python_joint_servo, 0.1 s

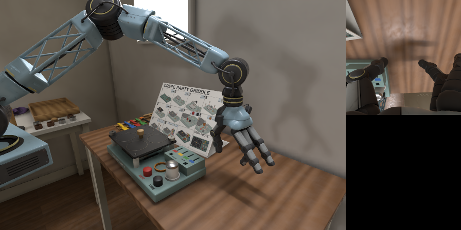R joints 22 52 -49 84 41 62 31, 544 -603 117, 0 -3 -100, -32 -95 3, 81, tips 0 -53 175, 30 125 157, 0 51 178, -30 124 157. Torso joints 469. Base. Camera -57 -807 484, 75 56 -34, 59 -81 -3
arm.servo_j([0.379, 0.913, -0.853, 1.458, 0.724, 1.077, 0.533])
arm.gripper.move(0.081)
arm.move_thumb(0.000, -0.053, 0.175)
arm.move_index(0.030, 0.125, 0.157)
arm.move_middle(0.000, 0.051, 0.178)
arm.move_ring(-0.030, 0.124, 0.157)
torso.move(0.469)
base.move(0.000, 0.000, 0.000)

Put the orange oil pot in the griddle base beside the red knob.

arm.servo_j([0.418, 0.960, -0.800, 1.328, 0.755, 1.079, 0.536])
arm.gripper.move(0.082)
arm.move_index(0.030, 0.124, 0.157)
arm.move_middle(0.000, 0.052, 0.178)
